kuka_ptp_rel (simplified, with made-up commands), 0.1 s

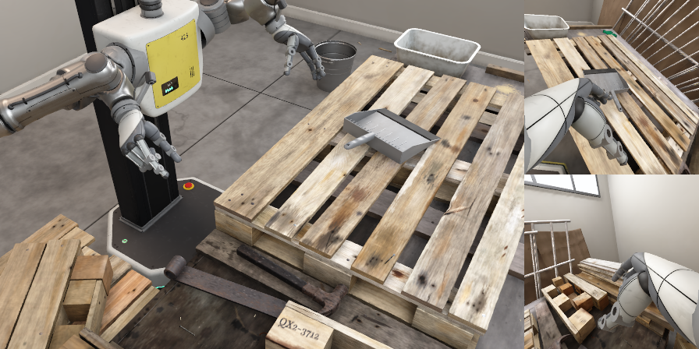R joints -13 92 44 142 -131 87 -59, 478 -422 422, 76 14 -64, 38 -88 27, 53, tips 11 2 134, 16 95 135, 7 47 81, -11 43 72. L joints 91 67 -55 137 -106 101 -7, 492 141 393, 54 -53 -65, -42 -84 34, 104, tips 9 10 133, 25 -112 135, 7 -113 135, -11 -113 131. Torso joints 558. Camera 1107 -1015 1095, -42 64 -64, 84 55 0

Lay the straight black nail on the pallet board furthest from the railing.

R: PTP_REL {A1 -0.56, A2 0.14, A3 -3.16, A4 -0.51, A5 -1.19, A6 0.00, A7 1.74}
R: GRIP(39.9)
R: SET_thumb({thumb_x 0.5, thumb_y 2.8, thumb_z -3.0})
R: SET_index({index_x -0.8, index_y -3.3, index_z -2.5})
